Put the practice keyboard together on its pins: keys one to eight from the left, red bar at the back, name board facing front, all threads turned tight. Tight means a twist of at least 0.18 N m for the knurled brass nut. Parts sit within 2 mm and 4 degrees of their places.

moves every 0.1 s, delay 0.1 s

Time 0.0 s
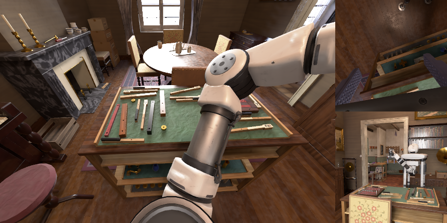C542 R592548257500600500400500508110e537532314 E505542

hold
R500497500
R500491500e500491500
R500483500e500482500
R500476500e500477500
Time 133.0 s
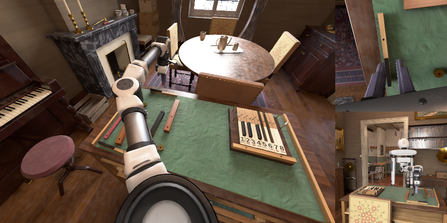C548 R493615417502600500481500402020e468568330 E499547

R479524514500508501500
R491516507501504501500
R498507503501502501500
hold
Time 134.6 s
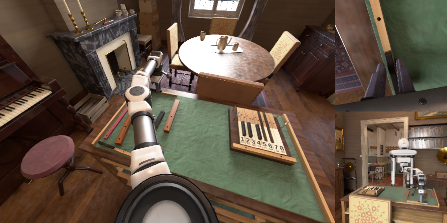C548 R485635422501600500472500404020e475578333 E499547

hold
hold
R500500500500500500481
hold
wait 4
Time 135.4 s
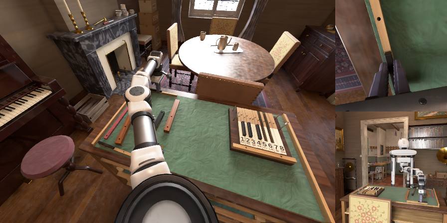C548 R485635422501600500472500404011e475578333 E499547

R501496500
R501488500
R505472497500499500500
R511453493500496500500
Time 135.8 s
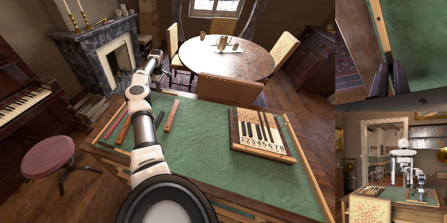C548 R486631422501600500472500404011e475577333 E499547

R522446486500492500500
R535453478500489500500
R545469471499486500500
R551486467499483499500
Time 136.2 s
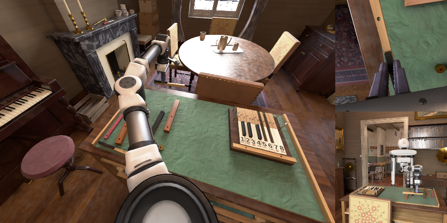C548 R497611415500600501484501401011e470566330 E499547

R554497466500482499500
R554501465500482500500
R555501465499482500500
R555500465499482499500
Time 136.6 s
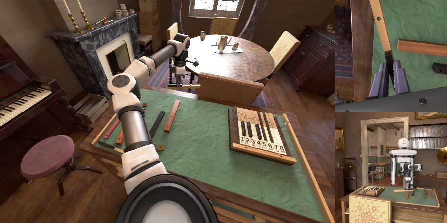C548 R519609401500600500510500401011e466563328 E499547

R554500466500482499500
R554500466500482500500e515501505
R554500466500482500500e519500506
R554501466500482500500
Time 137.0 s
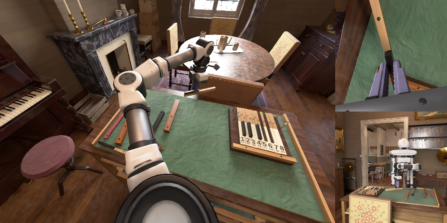C548 R543609386500600500536500407011e471562330 E499547

R553500466500482500500
R554500465499482499500
R554500466499482499500
R553500466500482500500
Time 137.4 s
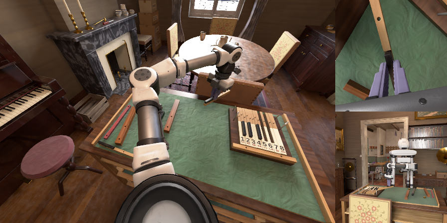C548 R566609371500600500559500419011e483561333 E499547

R553500466500482500500
R553500466500482500500
R553500466500482500500
R554500466500482500500
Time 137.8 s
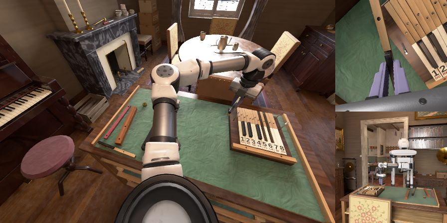C548 R589609357500600499578500438011e499558334 E499547

R553500466500482499500
R552502467500483499500
R548510470500484500500
R541523474501486500500
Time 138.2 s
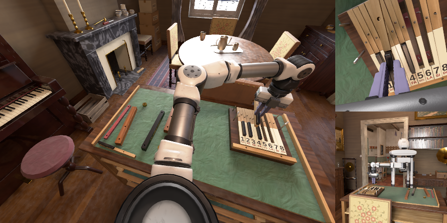C548 R611610342500600499592499460011e519557332 E499547

R528528482501490500500
R515522490500495499500
R507513496
hold
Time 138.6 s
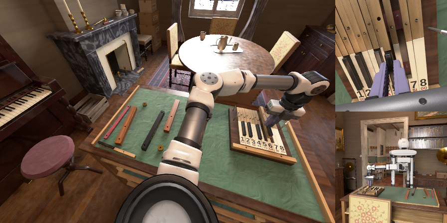C548 R622619335500600499596500472011e531561330 E499547

R500501499500500500500
hold
hold
R500500500502500499500
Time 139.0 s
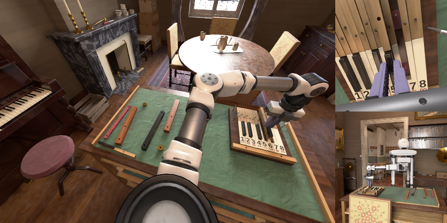C548 R622620335500600499596499472011e532562330 E499547

R499502499504500499500
R499504499504500499500
R499505500
R500506501
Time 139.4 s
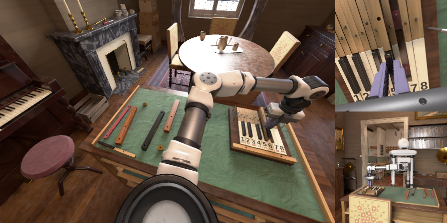C548 R622621335502600504596500472011e531561330 E499547

R500507500
R500507500
R500507500498500500500
R500509501497500501500
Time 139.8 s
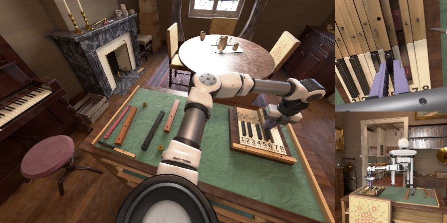C548 R622624335502600503596499472011e531563330 E499547

R500510501496500501500
R500508500498500501500
R500506500
hold
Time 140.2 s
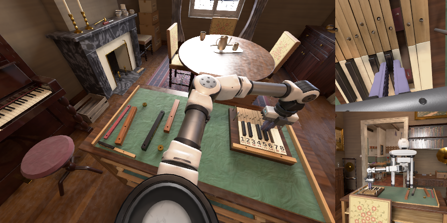C548 R622628335501600499596499472011e531566330 E499547

hold
R500502500500500500510
R500502500500500500504
hold
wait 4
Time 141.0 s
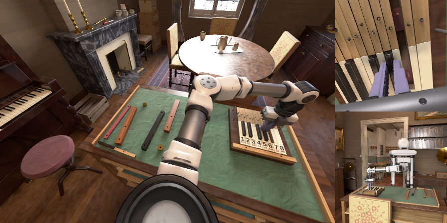C548 R622628335501600499596499472013e532566330 E499547

hold
hold
hold
R500495500
R500490500
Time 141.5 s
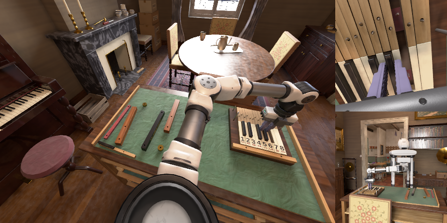C548 R622628335500600499596499472015e532566330 E499547

R499489500
R496492500500501500505
R487496500500503500500
R475498499500506500500
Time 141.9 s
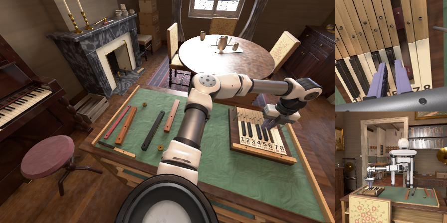C548 R621625335500600499596499471015e531564330 E499547

R460499499500510500500
R448500498499513500500e449500511
R441500498499514500500
R438500497499515500500
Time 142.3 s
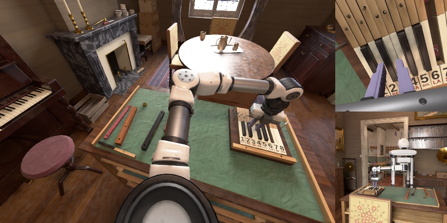C548 R602624334501600499590499457020e515563334 E499547

R436500496500515501500
R436500495500516501500
R437500495499516501500
R437500496499516501500e437503486
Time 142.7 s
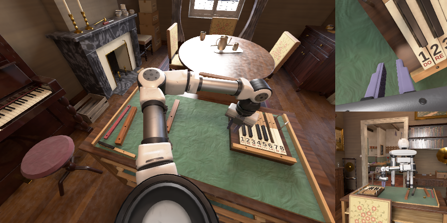C548 R575624333501600500578500437020e488562334 E499547

R437500495499515500500e437506481
R436500494499515500500e438505475
R437500494500516501500e438504470
R437500494500516501500e441506465
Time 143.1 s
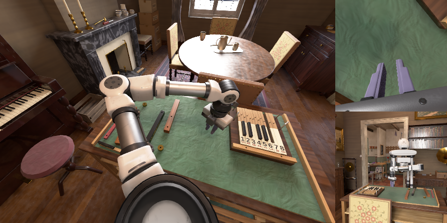C548 R548624331501600500562500421020e461563326 E499547

R437499494499516500500e443508459
R437500494499515500500e445509453
R437500493500515501500e449509448
R438500493500515501500
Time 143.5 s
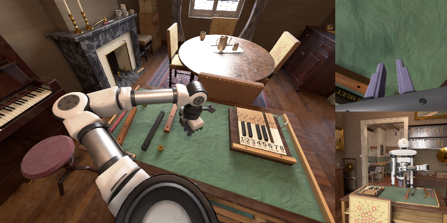C548 R521624328500600500542500409020e436566308 E499547

R438500493500516500500
R438500493500516500500
R438500492500515500500
R438500492500515501500
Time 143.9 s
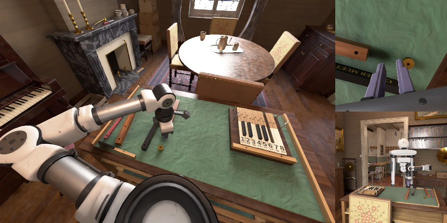C548 R495624325501600500520500402020e418571282 E499547

R438500491500516501500e484513437
R438500491500516501500e490515441
R438500491500516500500e495513444
R438500491500516500500
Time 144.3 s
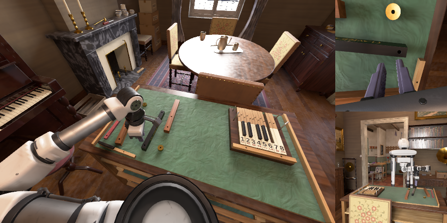C548 R468624321500600501497501400020e411577255 E499547

R439500490500515500500
R441500490500515501500
R449500492500513501500
R460501494500510501500
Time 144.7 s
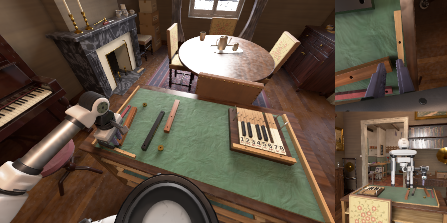C548 R442625317501600501476501403020e411581234 E499547

R475501496500507500500
R487501498
R495501499500501501500
hold
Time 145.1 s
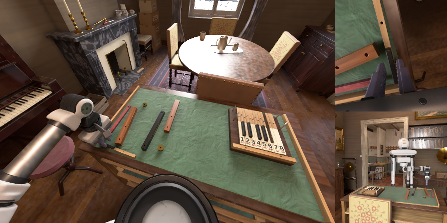C548 R433625315501600501468501405020e412581228 E499547

hold
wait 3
R501500501
hold
hold
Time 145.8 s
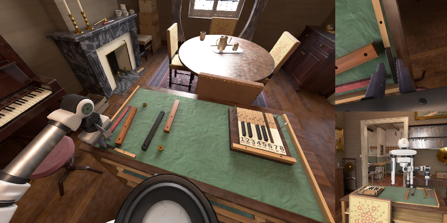C548 R433625315500600501468501405020e412581228 E499547

hold
R499505501
R498510502
R498515502e500489500
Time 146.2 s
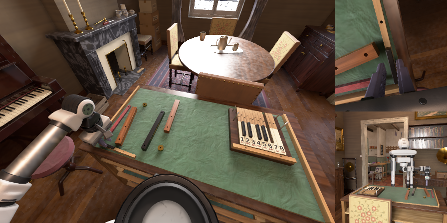C548 R433626315500600501468500405020e412581228 E499547

R499518502
R499517500
R500514500500500500500
R500509500
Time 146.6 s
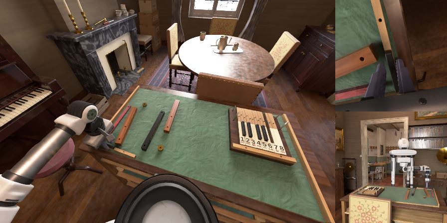C548 R432633316500600500468500405020e412580228 E499547

R501505500
R500502500
R500501500
hold
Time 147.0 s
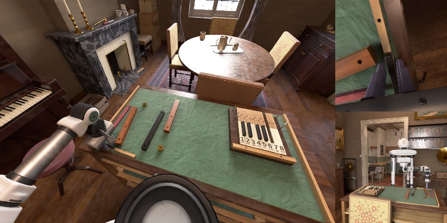C548 R432635316500600500468500405020e412581228 E499547

hold
R500500500500500500481
hold
hold
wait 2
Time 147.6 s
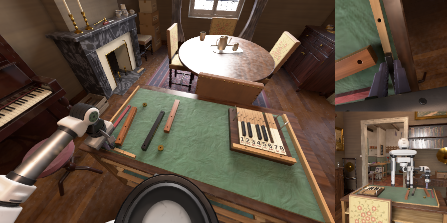C548 R432636316500600500468500405011e412582228 E499547

hold
R500499500
R501492500
R502482501
R510465502500498500500
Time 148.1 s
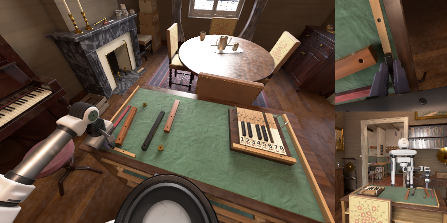C548 R432633316500600500468500405011e412581228 E499547

R520451503500495500500
R536448506500491500500
R551456508499488500500
R560473509499486500500
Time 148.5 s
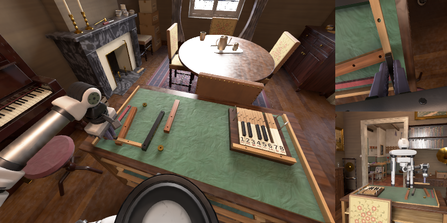C548 R444614318499600501477501403011e412571233 E499547

R564489510500484500500
R565498509500484499500
R566500509500484499500
R566501509500484499500
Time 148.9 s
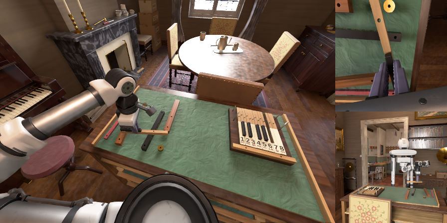C548 R471609322499600500499500400011e413559251 E499547

R566501508500484499500
R566501508500485499500
R566501508500485500500e528489564
R566501508500484500500e535495566
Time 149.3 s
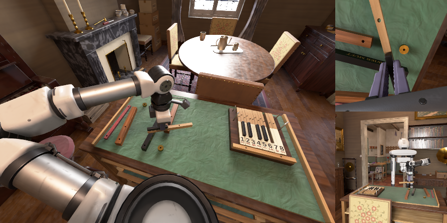C548 R499609325499600500522500402011e421549275 E499547

R566501507500484499500e539504565
R566500507500484499500e545502560
R566500506501484499500e550507557
R566500506501484500500e555503551
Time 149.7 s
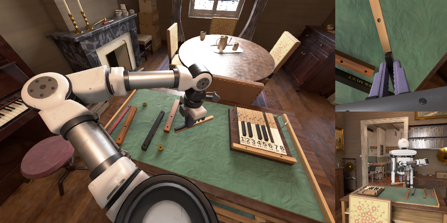C548 R527608328499600499544500410011e437548303 E499547

R566501506500485500500e559495542
R566501505500485500500e561502538
R566500505501484499500e561509533
R565501505501484499500e562503525
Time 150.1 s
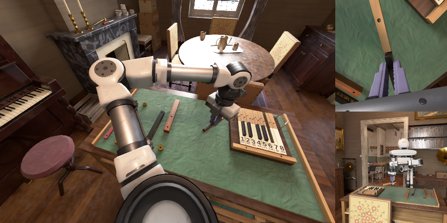C548 R555609330499600499563500423011e462549323 E499547

R565501505501485500500e564498518
R565500504501485500500
R566500504501484499500
R566500505501484499500
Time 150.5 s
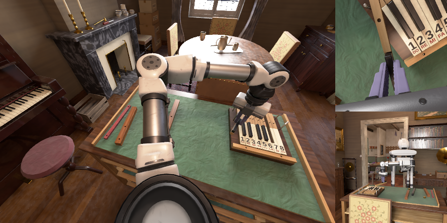C548 R584609332499600499579500439011e490549331 E499547

R565500505501484499500
R565501504501484500500
R563504503501485500500
R555516503501487499500
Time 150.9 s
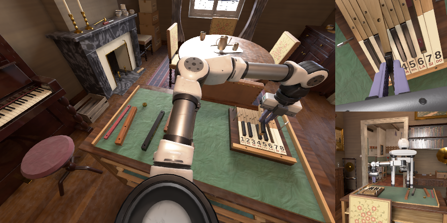C548 R612609333499600499591500459011e518550330 E499547

R544527503501490499500
R528527503501493499500
R514519502
R504509502500499499500
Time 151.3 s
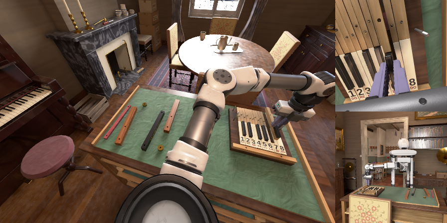C548 R628618333500600499596500472011e538557326 E499547

hold
hold
hold
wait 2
R500501500502500500500
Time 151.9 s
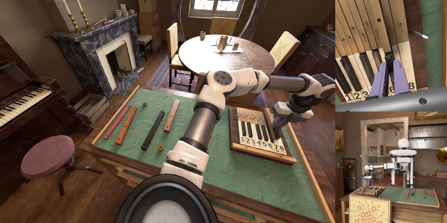C548 R629620333500600499596499472011e539558326 E499547

R500502499504500499500
R500504499
R499506500502500499500
R499508501
